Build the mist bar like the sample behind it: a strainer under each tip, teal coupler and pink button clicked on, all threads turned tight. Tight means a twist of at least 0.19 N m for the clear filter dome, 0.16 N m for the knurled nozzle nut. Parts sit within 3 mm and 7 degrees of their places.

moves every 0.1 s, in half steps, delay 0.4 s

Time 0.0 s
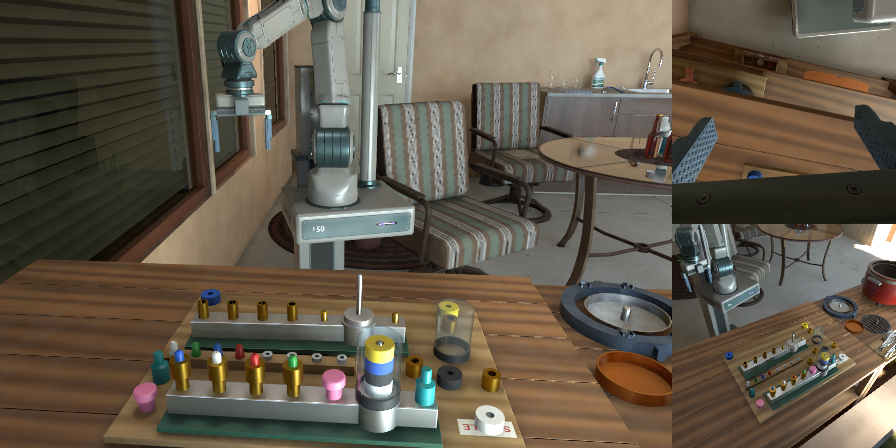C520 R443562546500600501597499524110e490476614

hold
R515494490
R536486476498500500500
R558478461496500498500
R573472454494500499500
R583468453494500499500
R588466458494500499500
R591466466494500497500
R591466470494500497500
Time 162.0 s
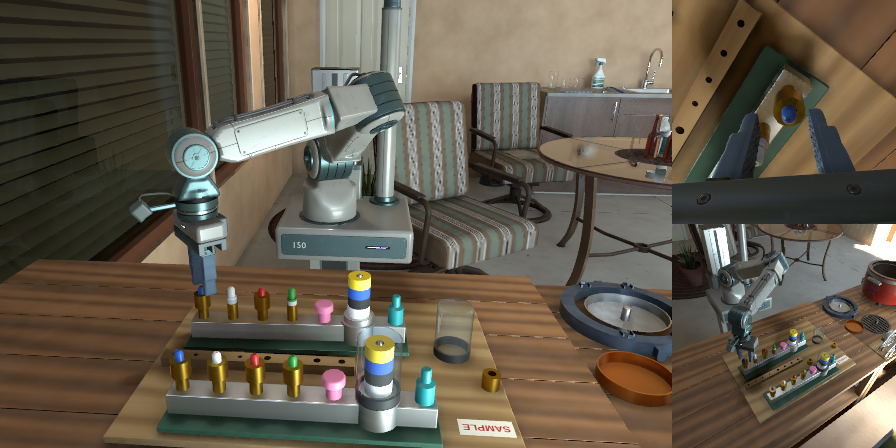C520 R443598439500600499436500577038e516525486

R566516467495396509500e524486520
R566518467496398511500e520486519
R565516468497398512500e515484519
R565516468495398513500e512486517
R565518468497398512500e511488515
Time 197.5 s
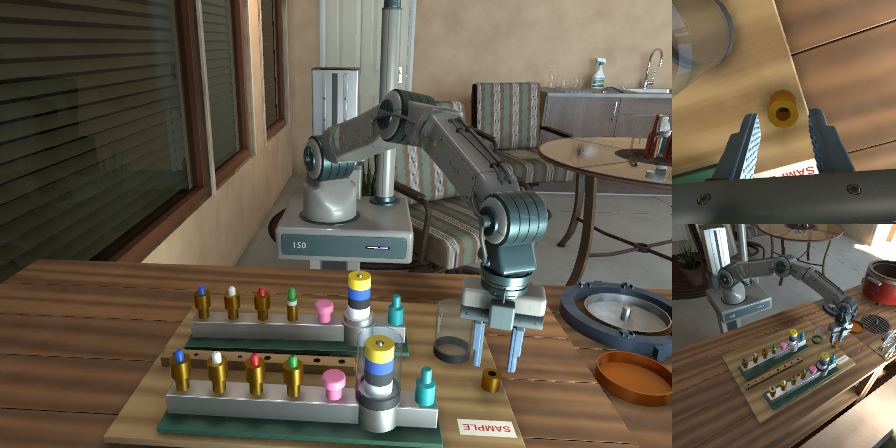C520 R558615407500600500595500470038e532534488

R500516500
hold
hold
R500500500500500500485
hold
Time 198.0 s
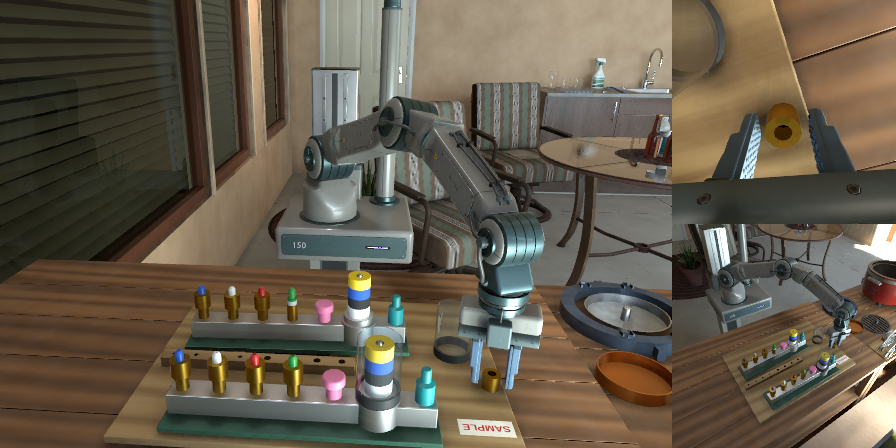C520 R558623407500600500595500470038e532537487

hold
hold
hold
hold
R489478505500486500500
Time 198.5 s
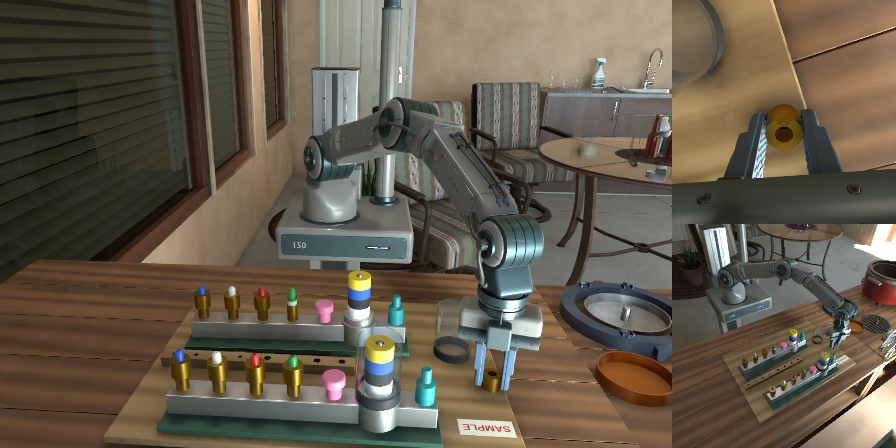C520 R558623407500600500595500470027e532537487

R476454511500470500500
R461432516500452500500
R452424520500436500500
R446418522500428500500
R443420524501424502500
R437438526501414502500
R431458527501406502500
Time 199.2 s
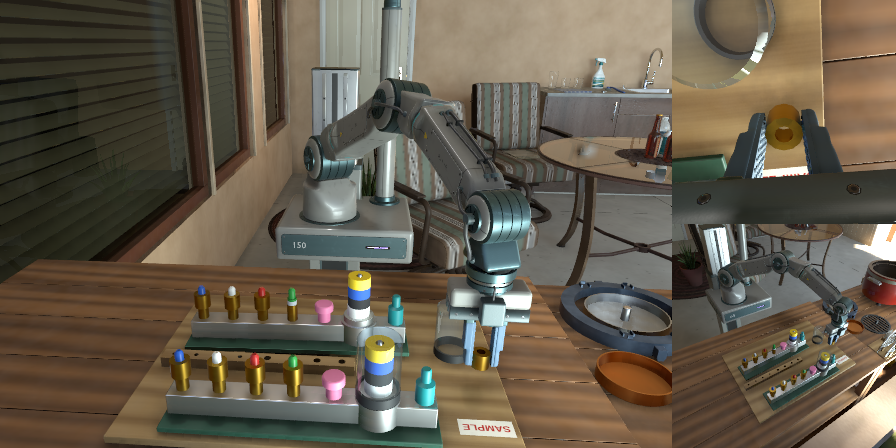C520 R552613409500600500600500497027e529529489

R427470529500402500500
R427474529500402500500
R427476529501402502500
R427476529499402503500
R427476529500400500500
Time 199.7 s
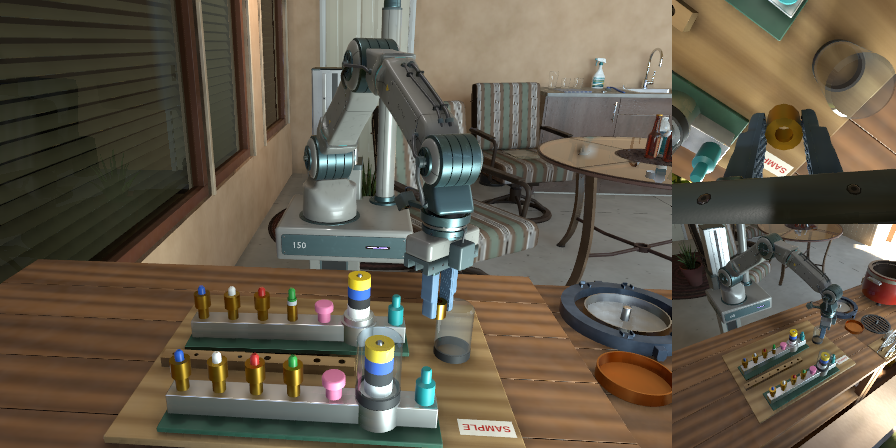C520 R535596416500600500572500569027e515511496

R428474531500400500500e448468530
R427478529501402502500
R427484529501402502500
R425500528501400502500
R426512530500400500500
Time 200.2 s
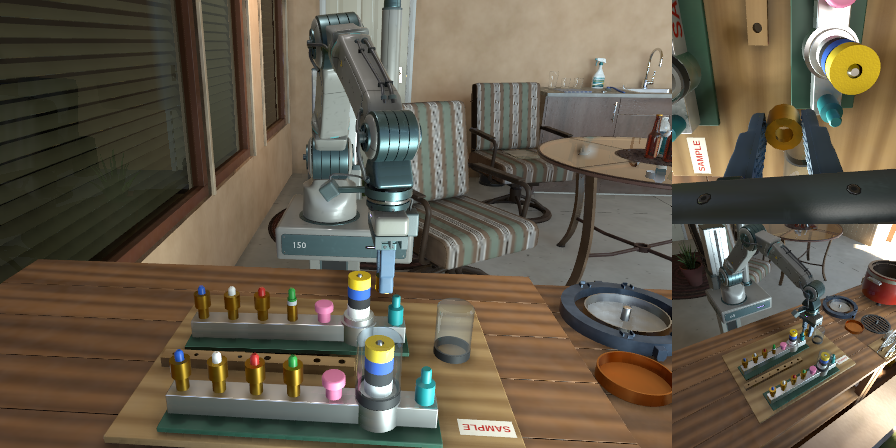C520 R516590424500600500488500599027e498500504

R427518529500402500500
R431522527500406500500
R444520521501424502500
R459514517501444502500
R469512514500454500500e451508507
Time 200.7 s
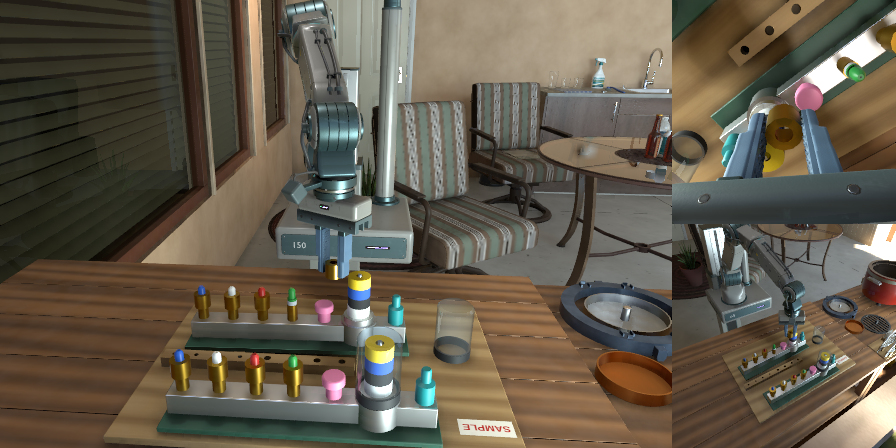C520 R496589432500600500413500550027e484494511

R470514512500462500500e421522505
R473516508500470500500e415530502
R485512505500480500500e436526500
hold
R500500500500498500500
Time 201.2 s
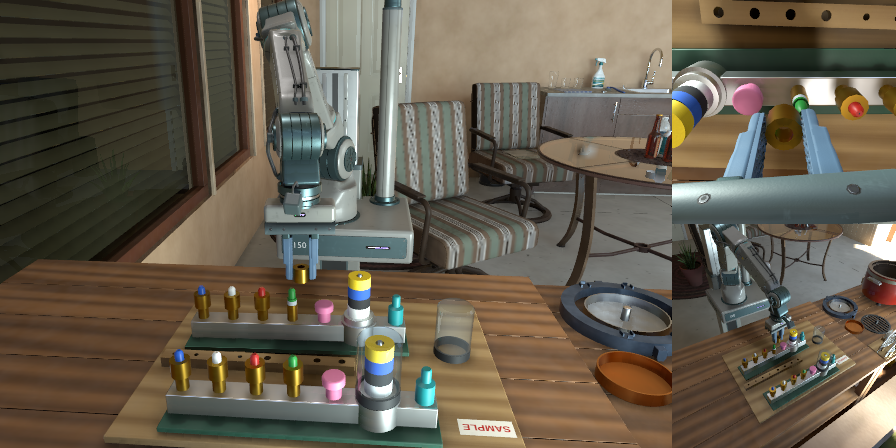C520 R483594437500600500400500492027e472494515

hold
hold
R498512501
R498522501e483514492
R498534501e473524488
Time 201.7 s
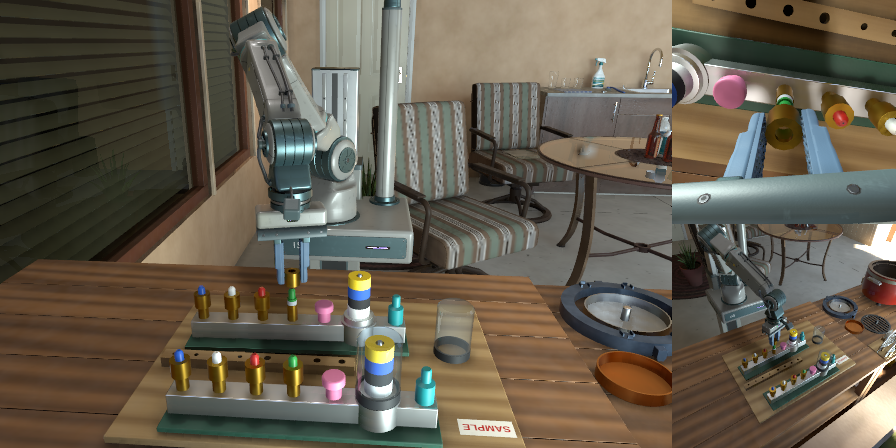C520 R480596438500600500402500479027e459499515

R500540500e471528485
R500534500e476524487
R500524500e482518490
R501514502
R500504500500504500500
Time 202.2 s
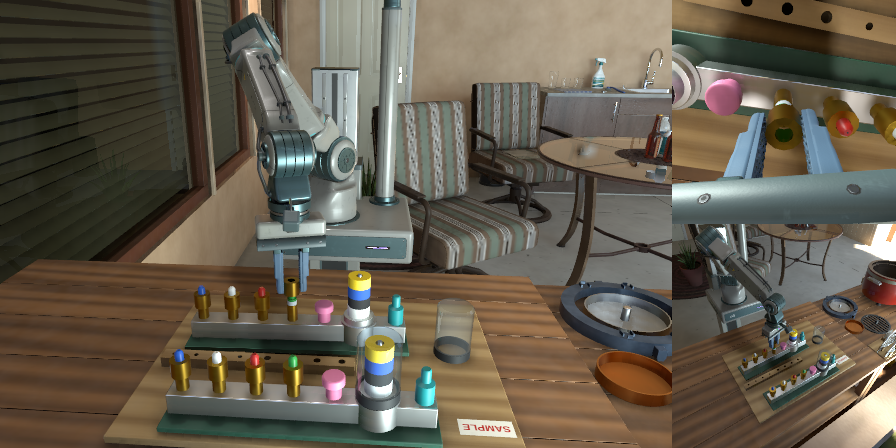C520 R480601438500600500402500480027e456502514

R500502500500530500500
R501502502500560500500
R501502502500584500500
R501502502499600498500
R501502502499610498500e547478501
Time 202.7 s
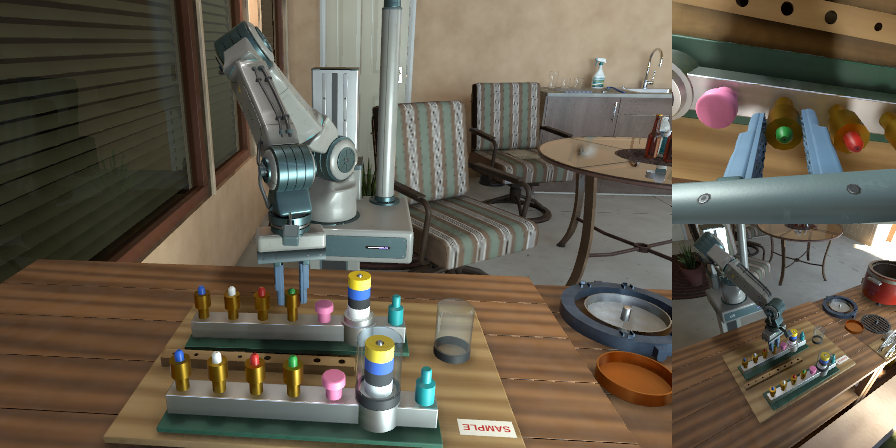C520 R480606438500600500401500483027e452506511

R501502502500612500500
R501502502500610500500
R501502502499610498500
R501502502499610498500
R501502502499610498500
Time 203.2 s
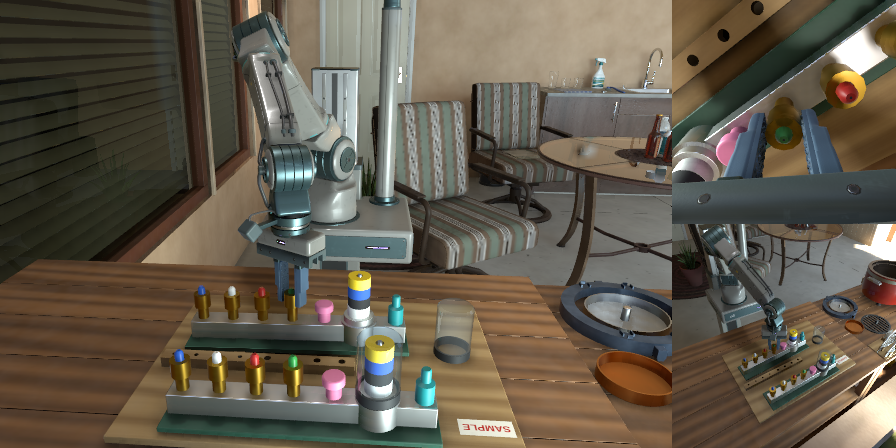C520 R480606438500600500423500564027e461501511

R501502502499610498500
R501500502499610498500
R501500502499610498500
R501500502500610500500
R501500502502610499500
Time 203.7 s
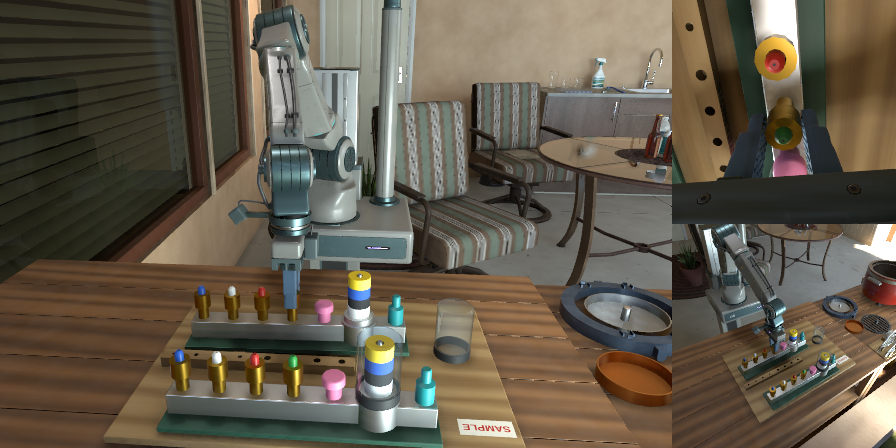C520 R480606438500600500515500599027e471497511

R501500502501610497500
R501500502499610498500
R501500502499610498500
R500500500499610498500
R500500500501610497500
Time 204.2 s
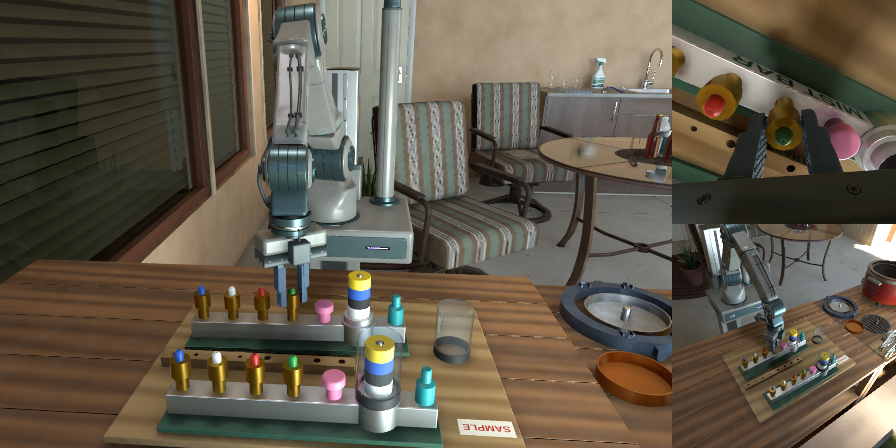C520 R480606438500600500596500528027e482495510

R500500500501610497500
R500500500500610500500
R500500500500610500500
R498500501499608498500
R498500501499608498500
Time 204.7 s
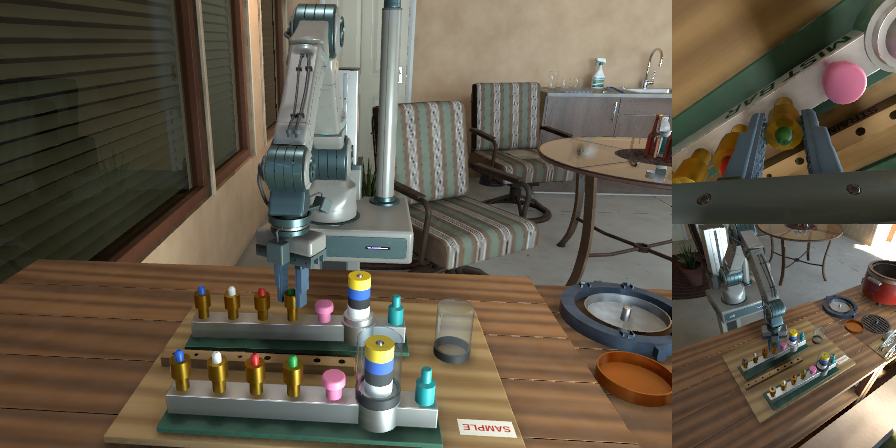C520 R480606438500600500580500440027e489495509

R498500501500610500500
R498500501500610500500
R498500501500610500500
R498500501500610500500
R498500501500610500500
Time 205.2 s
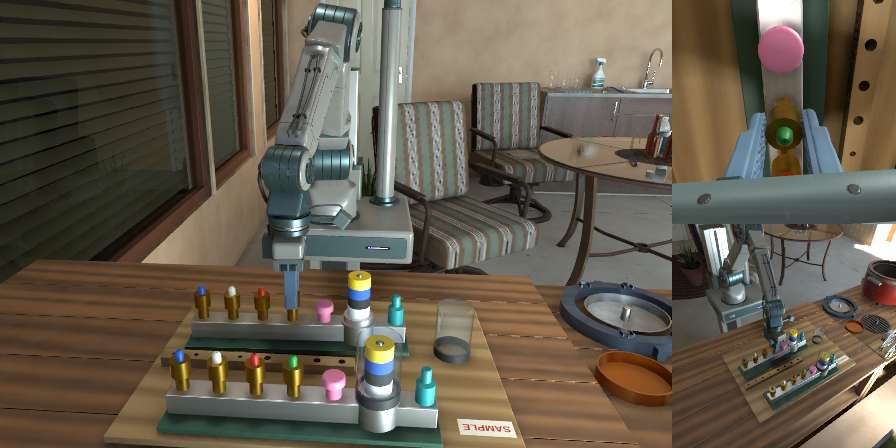C520 R480606438500600500490500400027e497496508

R498500501500608500500
R498500501500608500500
R501500502500610500500
R501500502500606500500
R501500502500586500500e548524489
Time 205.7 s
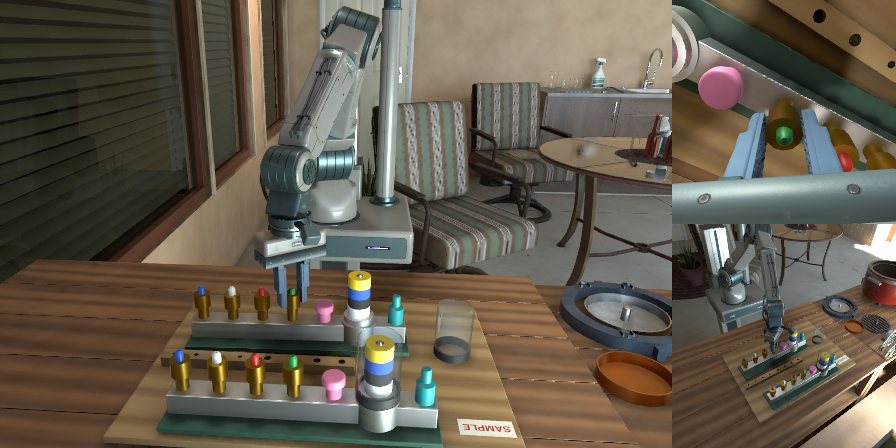C520 R480606438500600500410500457027e506498507

R499502503502562499500e569542482
R501500502500534500500e555536486
R501500502500512500500
hold
hold
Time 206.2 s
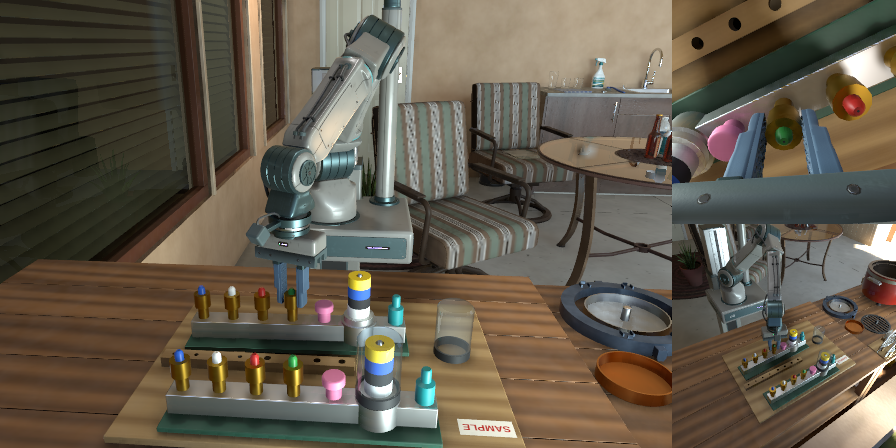C520 R480606438500600500411500545027e517503505

R499502503500498500510
R499502503500498500509
R500500500
hold
R500500500500484500500e507506497
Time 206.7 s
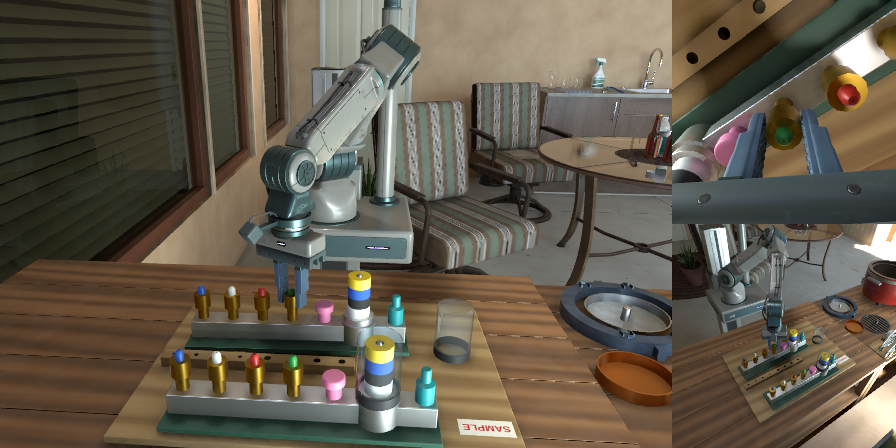C520 R480606438500600500416500554032e524507503

R500500500500456500500e507506497
R502500499500426500500
R500500500500404500500
R498500501500394500500
R500500500500392500500
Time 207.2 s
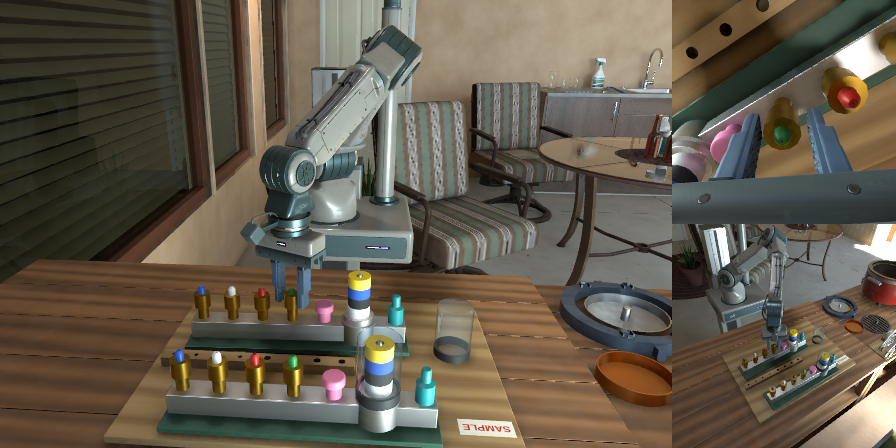C520 R480606438500600500408500540036e525508503

R500498500500392500500
R498498501500390500500
R500500500500390500500
R500500500498390501500
R500500500498390501500
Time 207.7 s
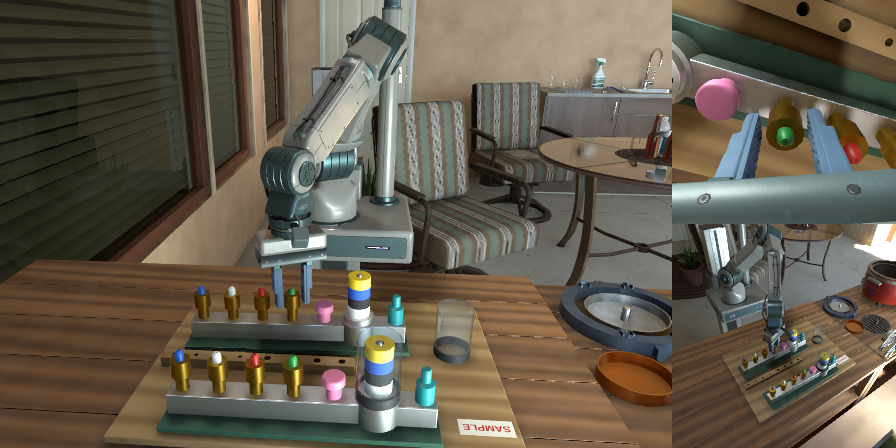C520 R480606438500600500415500448036e516502505

R500498500500392500500
R500500500501392502500
R500500500501390502500
R500500500500390500500
R499500498500392500500
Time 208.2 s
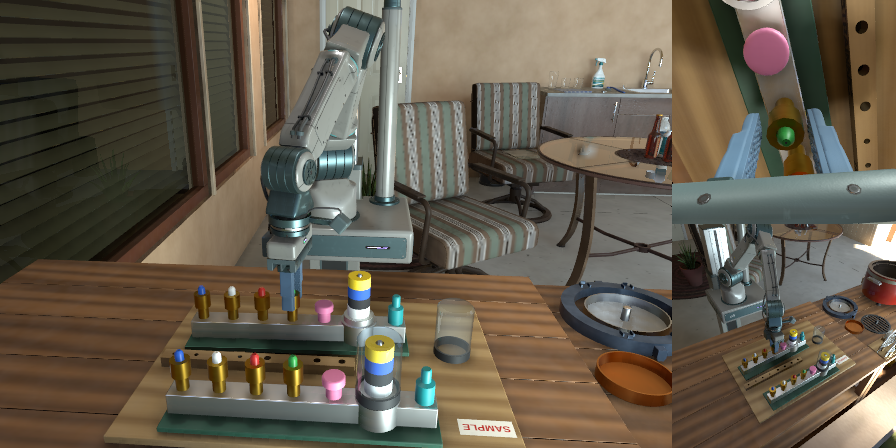C520 R480606439500600500491500400036e508498506

R500500500500392500500
R501500502500390500500
R500500500501390502500
R500500500501390502500
R502500499500390500500
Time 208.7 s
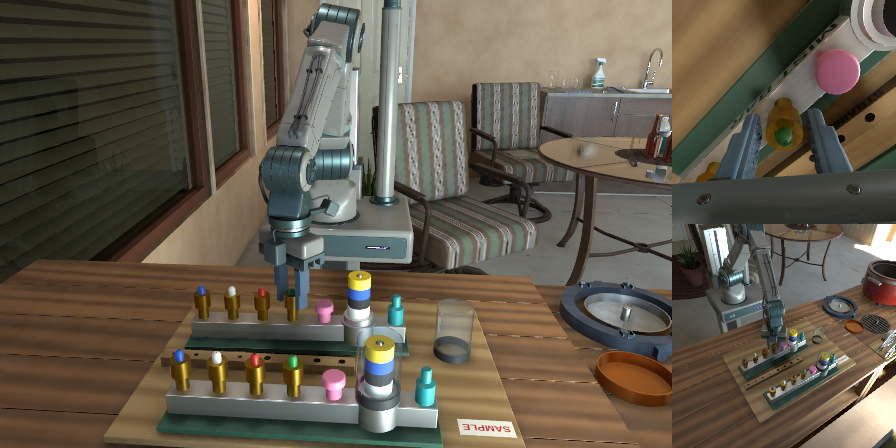C520 R480607438500600500580500440036e498496508

R500500500500392500500
R500500500500392500500
R500500500500390500500
R500500500501390502500
R501500502501392502500
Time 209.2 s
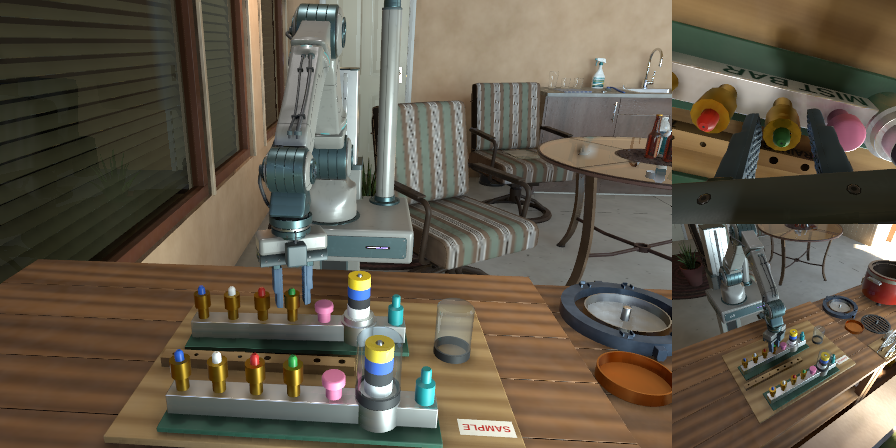C520 R480607438500600500592500538036e490495509

R501500502500392500500
R498500501500390500500
R500500500500390500500
R500500500500390500500
R500500500500392500500
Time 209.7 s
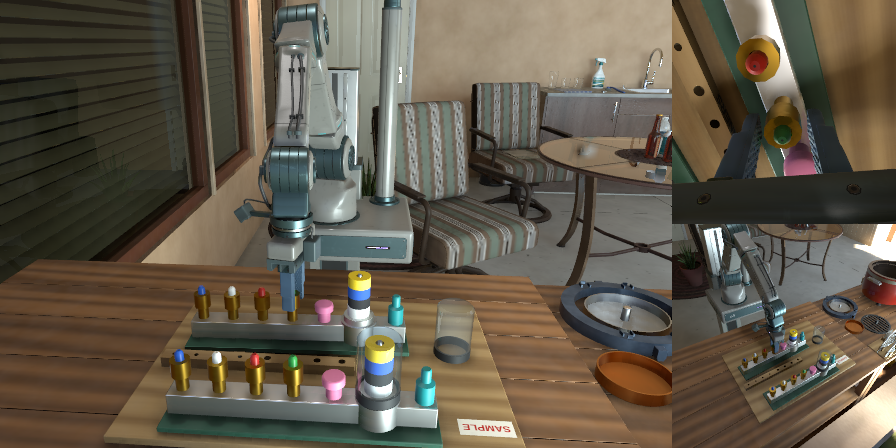C520 R480607438500600500515500599036e481496510

R500500500500392500500
R500500500498390501500
R500500500498390501500
R500500500501404502500
R499500498501426502500e456520500
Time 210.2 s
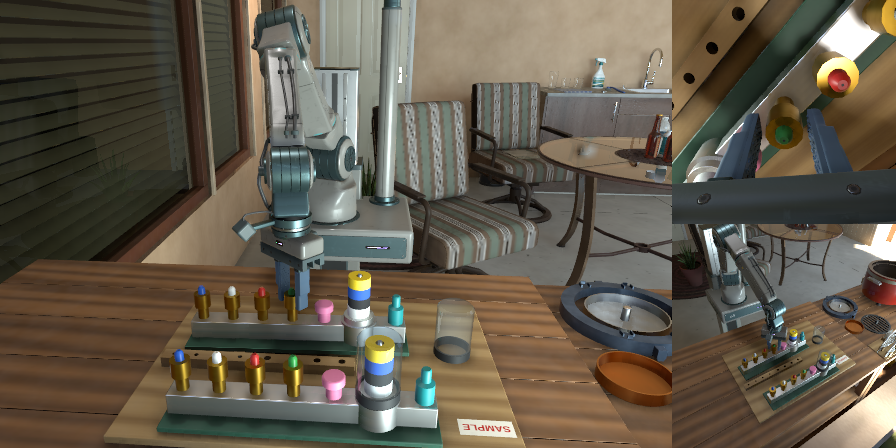C520 R480607438500600500423500564036e472497510

R499500498500452500500
hold
R500498500500496500500
hold
R500500500500500500481
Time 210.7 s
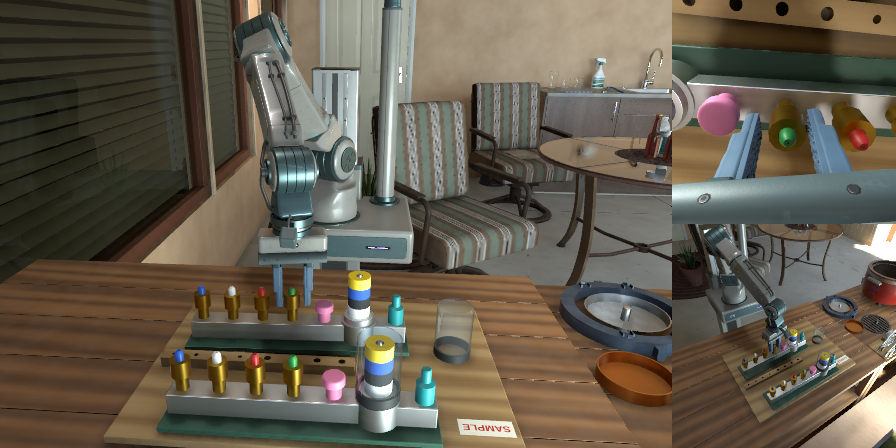C520 R480607438500600500401500484036e462501511

hold
hold
hold
R501500502500516500500e488506499
R501500502500544500500e489504501
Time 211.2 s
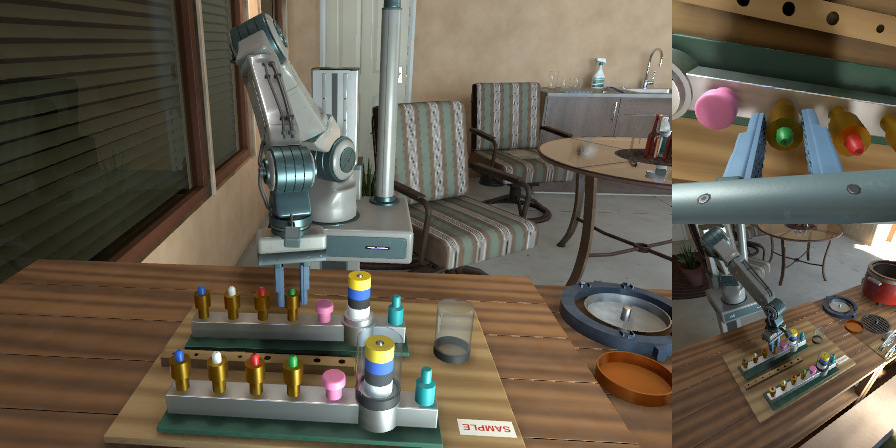C520 R480606438500600500402500479027e460502511

R501500502499574498500
R501502502499596498500
R503502501500606500500
R503502501501610497500
R503502501499610498500
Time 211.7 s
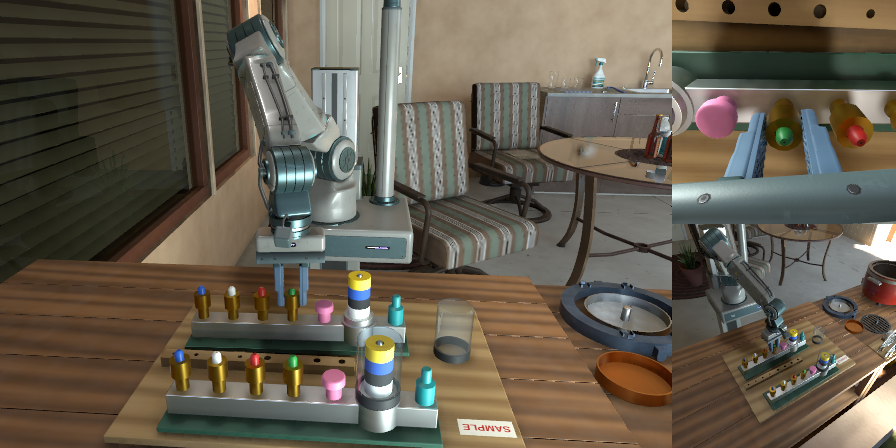C520 R480606438500600500400500501026e458502511

R503502501499610498500
R503502501499610498500
R503502501499610498500
R503502501499610498500
R503502501499610498500
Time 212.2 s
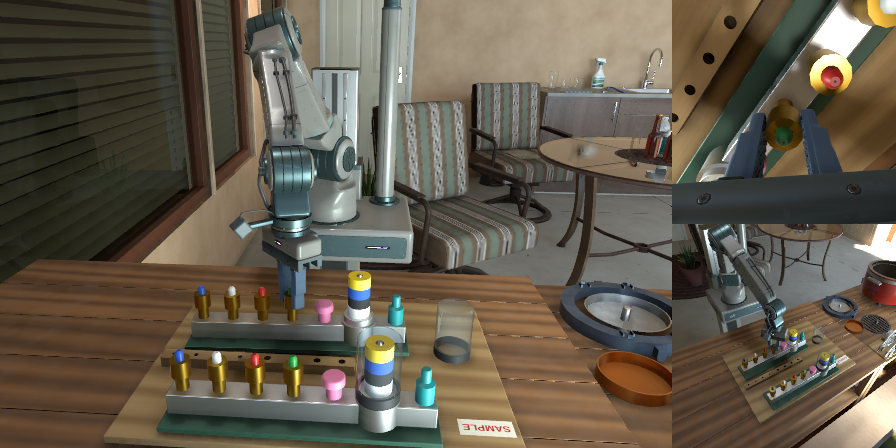C520 R480607438499600500446500584026e467498511

R503500501499610498500
R503500501499610498500
R503500501497610499500
R502500499497610499500
R502500499499610498500
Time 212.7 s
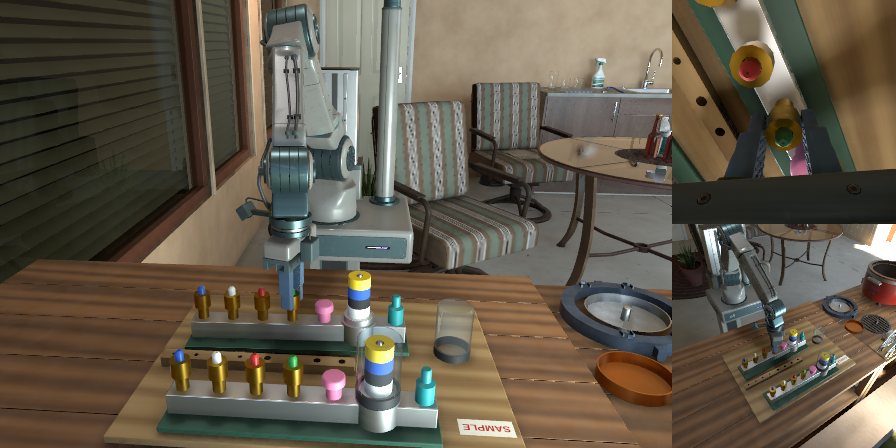C520 R480607438499600501545500589026e476496510

R500500500499610498500
R500500500499610498500
R500500500499610498500
R500500500500610500500
R500500500499610498500
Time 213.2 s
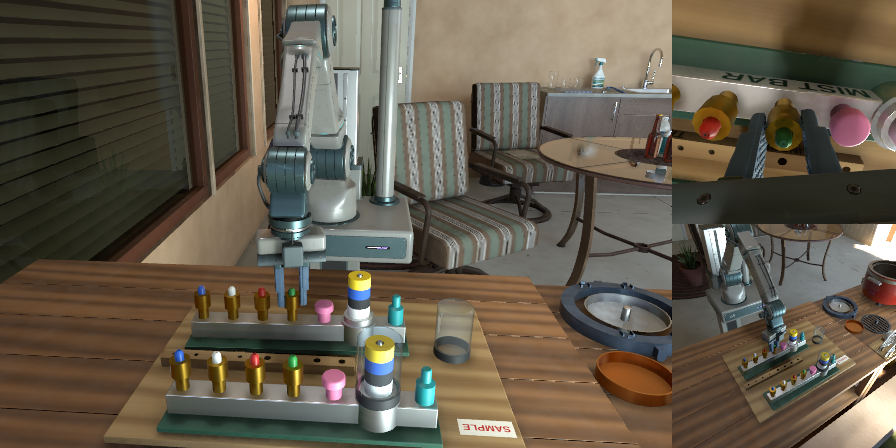C520 R480607438500600501600500508026e485495509

R500500500499610498500
R500500500499608498500
R500500500499608498500
R500500500499610498500
R500500500500610500500
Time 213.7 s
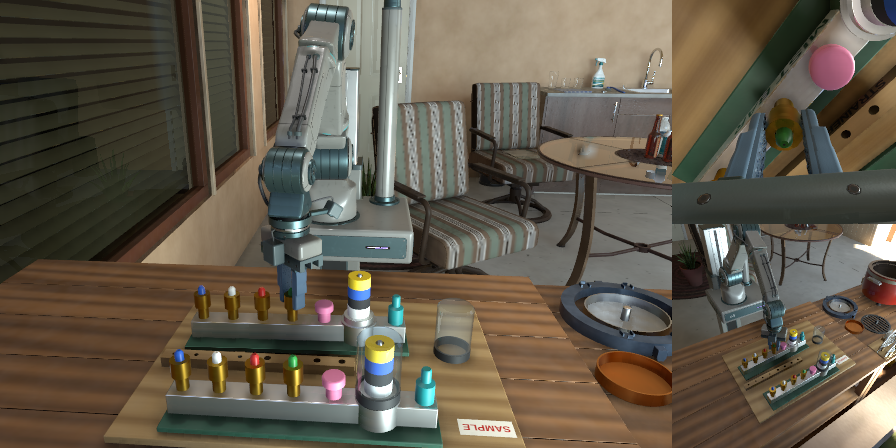C520 R480607438500600500558500418026e494496508

R498500501500610500500
R498500501499610498500
R500500500500610500500
R501502502500610500500
R501502502500608500500e545518493
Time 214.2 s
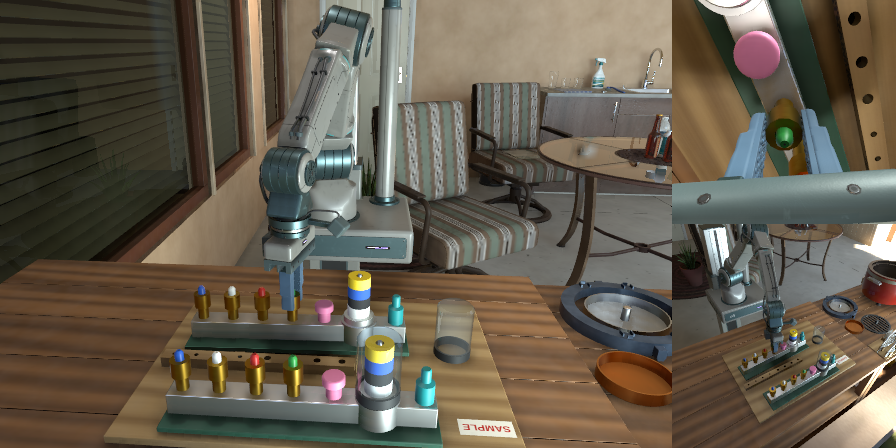C520 R480607438500600500460500408026e502497507

R501502502500608500500
R501502502502610499500
R501502502502598499500e543524489
R501502502502574499500e550532488
R501502502500548500500e542528490
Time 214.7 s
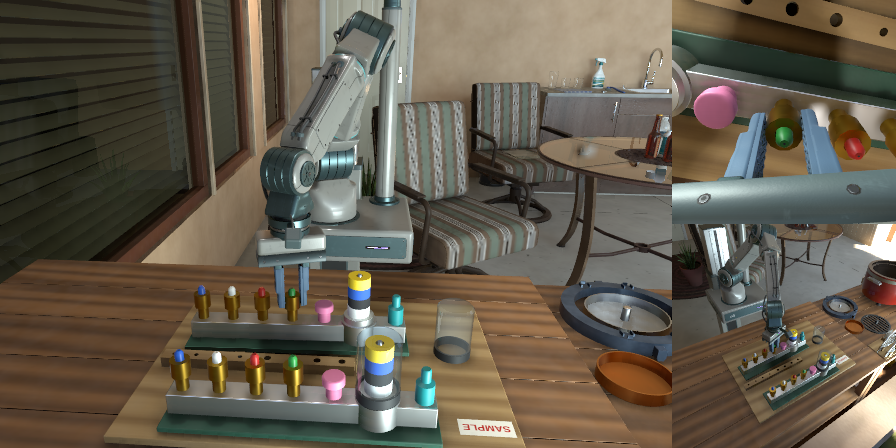C520 R480607438500600500401500486026e512501505

hold
hold
hold
R501500502502500499510
hold
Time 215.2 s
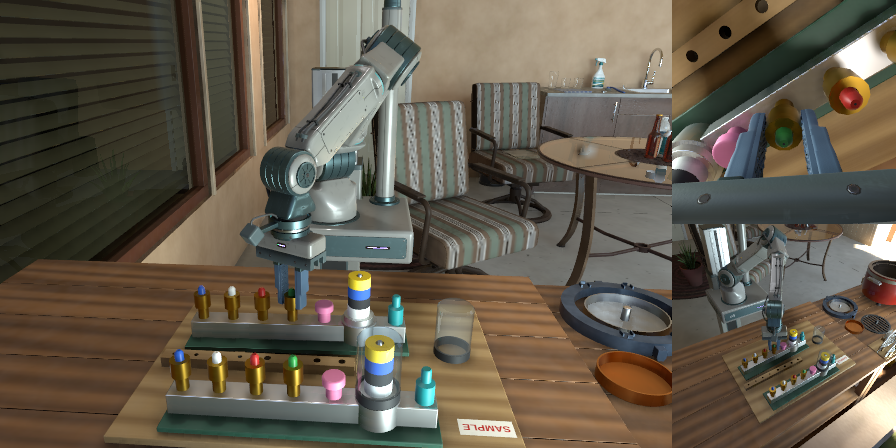C520 R480607438500600499415500553026e524507503

hold
hold
R500500500500482500500
R500500500498454501500
R498500501498428501500
R498500501500406500500
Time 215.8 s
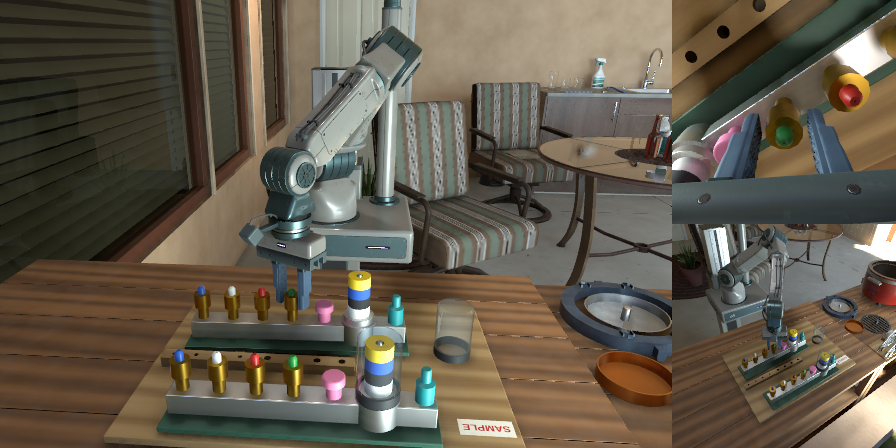C520 R480607438500600500416500554036e525508502

R499500498500394500500
R499498498500390500500
R498498501500390500500
R498500501500392500500
R500500500498392501500
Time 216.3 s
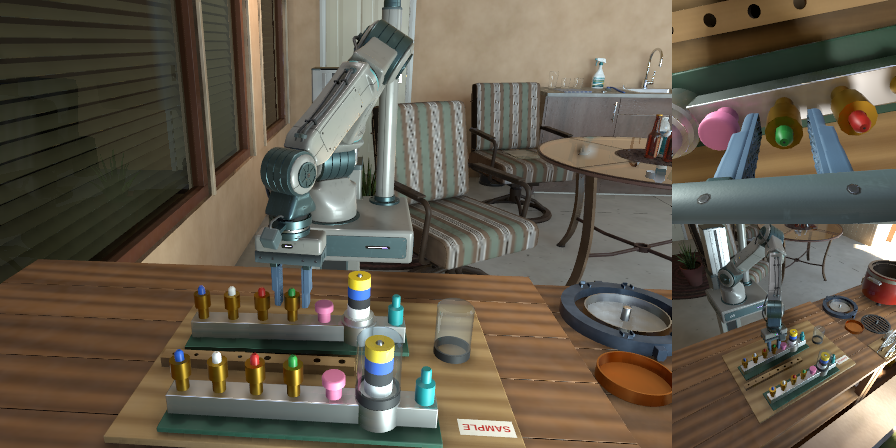C520 R480607438500600500400500506036e520504504

R500500500500390500500
R500500500500390500500
R500500500500392500500
R500498500500392500500
R500498500498390501500
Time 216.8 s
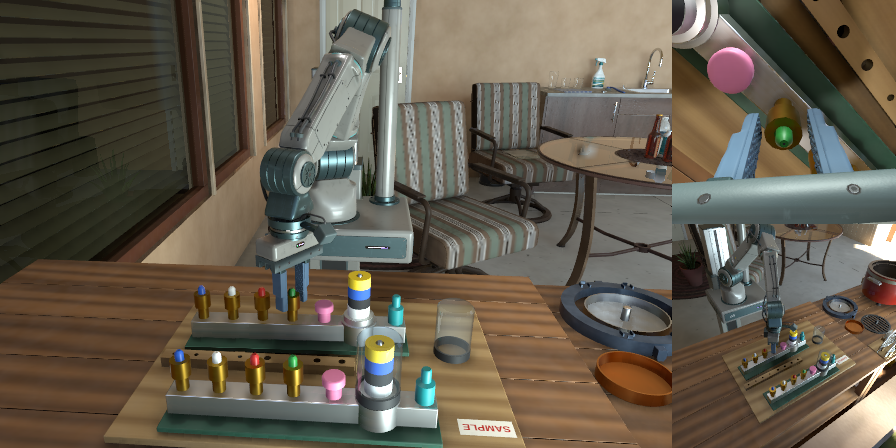C520 R480607438500600500451500413036e507499506

R500500500498390501500
R500500500501390502500
R500500500501390502500
R500502500500392500500
R501500502500392500500
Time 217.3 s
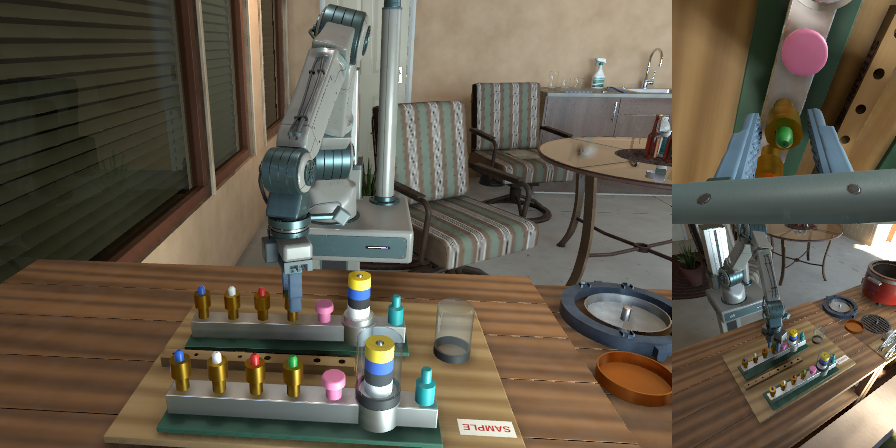C520 R480607438500600500541500409036e500497507

R500500500501390502500
R500500500501390502500
R500500500500392500500
R500500500500392500500
R500500500500390500500
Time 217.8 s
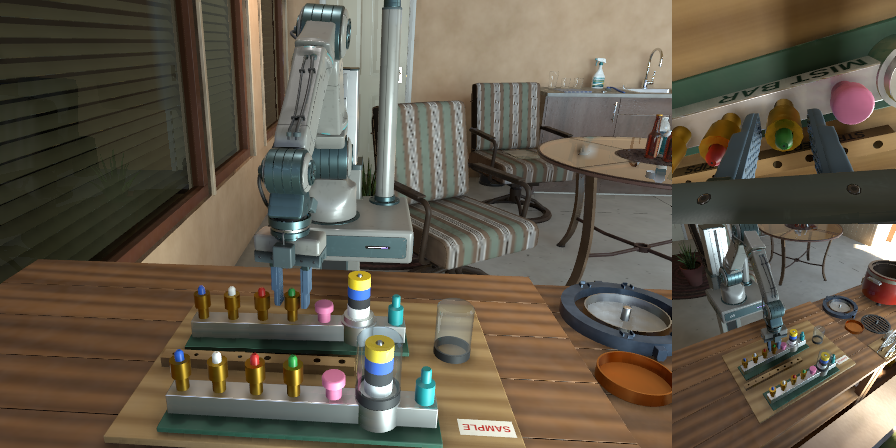C520 R480607438500600500599500488036e491495508

R503500501500390500500
R500500500501390502500
R500500500501392502500
R500500500500392500500
R500500500500390500500e473504504
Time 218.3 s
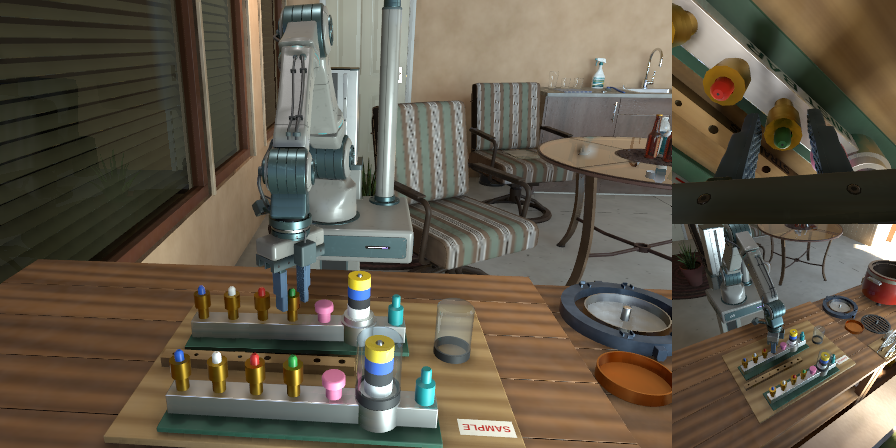C520 R480607438500600500562500579036e482496509

R500500500500390500500
R500500500500392500500
R498500501500392500500
R498500501500390500500
R500500500501390502500
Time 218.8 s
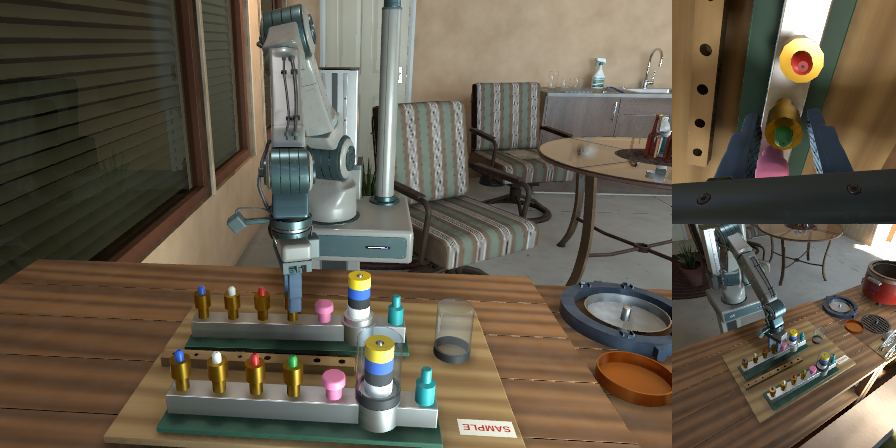C520 R480607438500600500464500593036e474497510

R500500500501404502500
R500500500500426500500e453520504
R500500500499452498500
R497500499499480498500e477512502
R502500499500496500500
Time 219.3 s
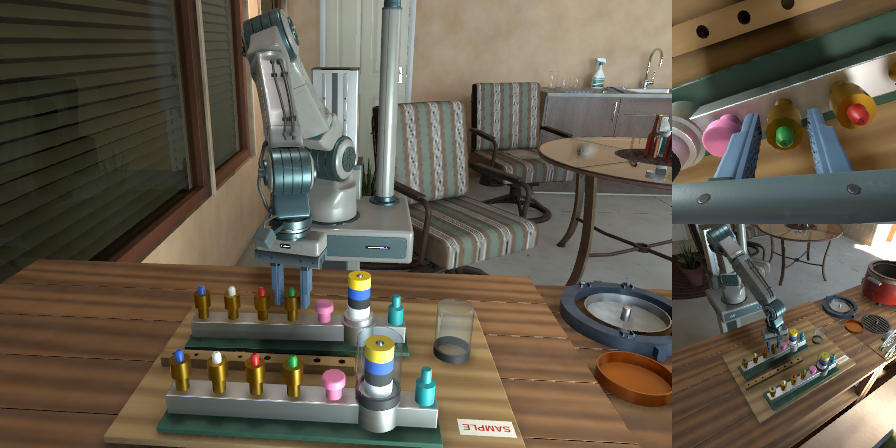C520 R480607438500600500400500509036e463500510

hold
R500500500500500500481
hold
hold
hold
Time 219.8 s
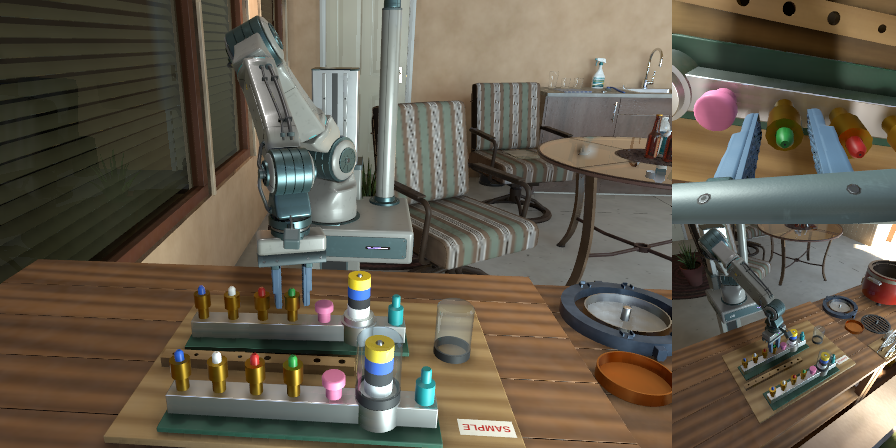C520 R480607438500600500402500479036e457503511

R501500502500516500500e494502501
R501500502500544500500e494502501
R501500502500574500500
R501500502500596500500
R501500502499606498500
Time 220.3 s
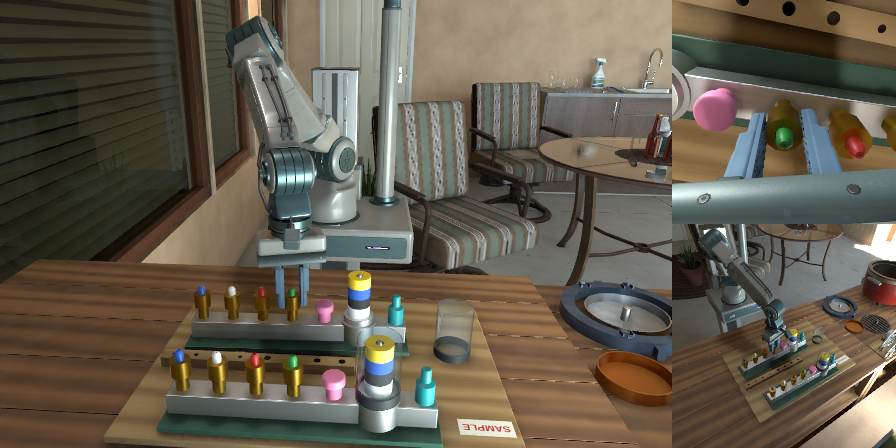C520 R480607438500600500402500479027e457503511

R503500501499608498500e546480499
R503500501499610498500
R503500501499610498500
R503500501499610498500
R503500501499610498500
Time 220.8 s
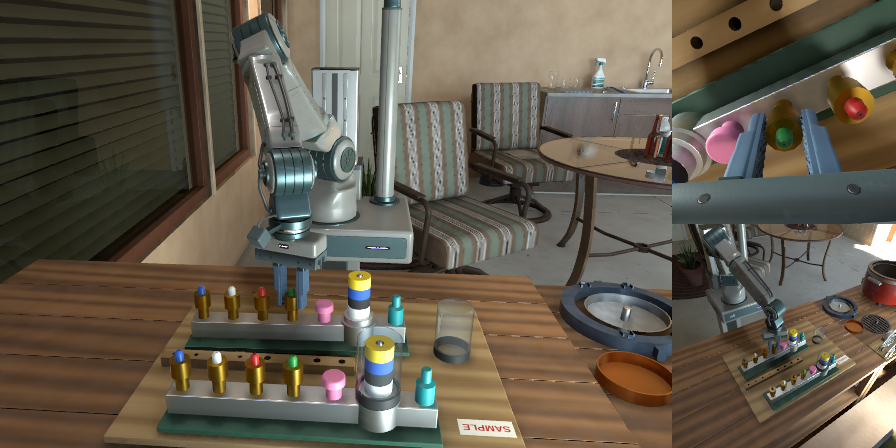C520 R480607438500600500412500547027e462501511

R503500501499610498500
R503500501499610498500
R503500501499610498500
R503500501499612498500
R502500499500610500500
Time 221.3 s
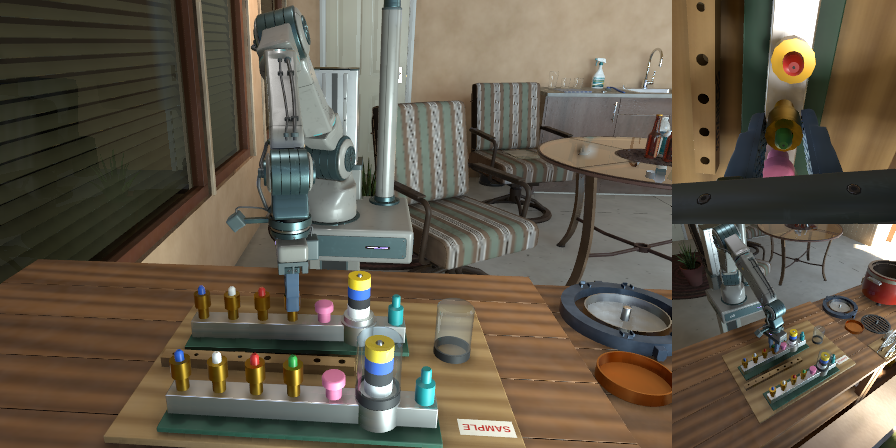C520 R480607438500600500495500600027e472497510

R502500499500610500500
R500500500500610500500
R500498500499610498500
R500498500499610498500
R500498500499610498500
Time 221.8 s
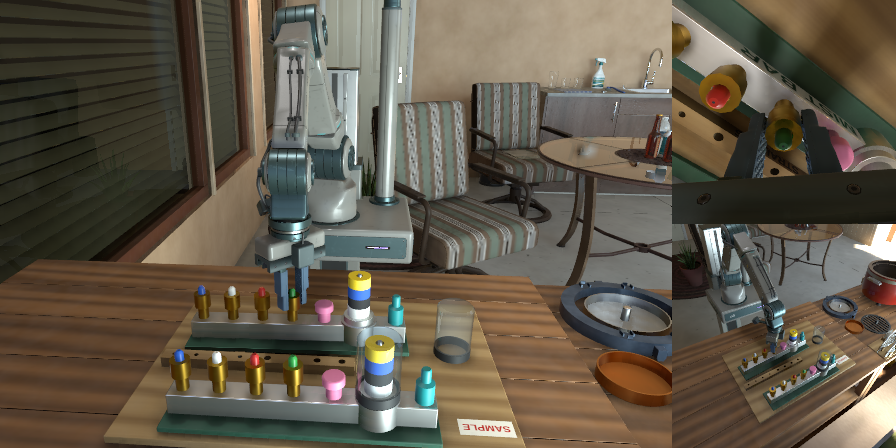C520 R480607438500600500583500556027e481496509

R500498500500610500500
R500498500500610500500
R500498500499610498500
R500498500499608498500
R498498501499608498500
